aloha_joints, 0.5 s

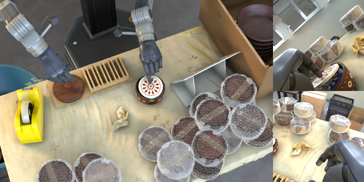R joints 71 74 -60 83 86 -76 18, 543 -359 176, 3 45 -89, 100 -7 -1, 19, tips 15 23 125, 15 71 126, 6 43 75, -10 41 66, -21 39 59. L joints -34 32 1 79 -24 -43 19, 627 -95 63, 56 -13 -82, -77 28 -57, 10, tips 15 -28 124, 16 -63 125, 6 -44 65, -10 -42 58, -22 -41 52. Torso joints 425. Camera 1364 -508 1408, -46 22 -86, 46 89 -2
[-0.601, 0.566, 0.023, 1.384, -0.412, -0.747, 0.333, 0.11, 0.015, -0.028, 0.124, 0.016, -0.063, 0.125, 0.006, -0.044, 0.065, -0.010, -0.042, 0.058, -0.022, -0.041, 0.052, 1.241, 1.300, -1.041, 1.452, 1.498, -1.323, 0.312, 0.20, 0.015, 0.023, 0.125, 0.015, 0.071, 0.126, 0.006, 0.043, 0.075, -0.010, 0.041, 0.066, -0.021, 0.039, 0.059, 0.425]

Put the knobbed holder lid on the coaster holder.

[-0.596, 0.574, 0.017, 1.469, -0.325, -0.923, 0.252, 0.12, 0.015, -0.028, 0.124, 0.015, -0.066, 0.125, 0.006, -0.042, 0.072, -0.010, -0.041, 0.065, -0.022, -0.040, 0.058, 1.395, 1.241, -1.185, 1.820, 1.057, -1.276, 1.037, 0.20, 0.015, 0.023, 0.124, 0.015, 0.071, 0.126, 0.006, 0.043, 0.074, -0.010, 0.041, 0.066, -0.021, 0.039, 0.059, 0.424]
